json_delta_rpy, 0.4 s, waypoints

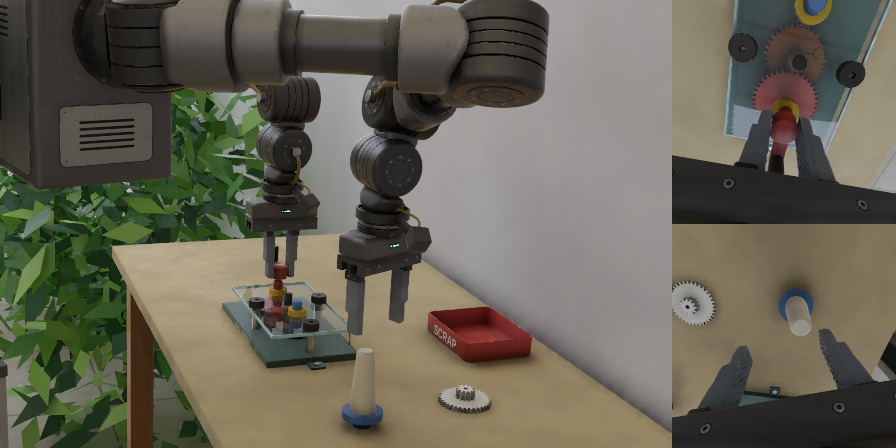R 362 -317 146, 0 0 -100, -99 -15 0, 67. L 448 64 92, 0 0 -100, -97 25 0, 24. Base. Camera -437 -1348 627, 56 79 -26, 82 -56 5

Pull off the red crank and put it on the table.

{"right": {"position": {"x": 13.4, "y": 69.7, "z": -1.5}, "rotation": {"roll": 0.1, "pitch": 0.0, "yaw": -25.1}, "grip": 0.34}, "left": {"position": {"x": 24.5, "y": 59.3, "z": 8.9}, "rotation": {"roll": -8.0, "pitch": 2.2, "yaw": -0.2}, "grip": 0.00}, "base": {"forward": -0.1, "left": 0.0, "turn_left": 0.0}}
